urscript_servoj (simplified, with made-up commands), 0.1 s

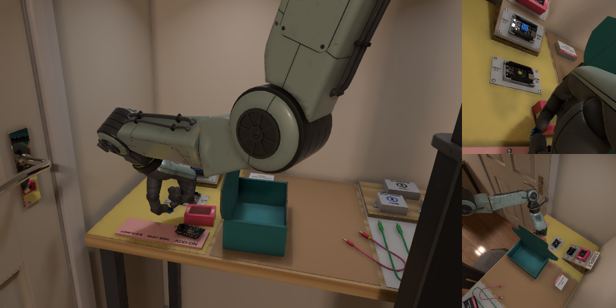R joints 40 10 72 -37 -86 97, 348 -387 42, 0 1 -100, -69 -72 -1, 1, tips 22 40 129, 25 68 130, 8 53 81, -13 49 72. Torso joints 836. Base. Camera 241 318 472, -4 -93 -37, -100 3 4
servoj([0.7026, 0.1825, 1.2528, -0.6390, -1.5006, 1.6953])
rq_move(253)
set_thumb([0.022, 0.040, 0.129])
set_index([0.025, 0.068, 0.130])
set_middle([0.008, 0.053, 0.081])
set_ring([-0.013, 0.049, 0.072])
set_torso([0.836])
set_base([0.000, 0.000, 0.0000])

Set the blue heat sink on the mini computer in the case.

servoj([0.8163, 0.1949, 1.2356, -0.6463, -1.3137, 1.4559])
rq_move(255)
set_thumb([0.022, 0.047, 0.126])
set_index([0.026, 0.062, 0.127])
set_middle([0.008, 0.053, 0.078])
set_ring([-0.013, 0.050, 0.070])
set_base([0.000, 0.000, 0.0001])
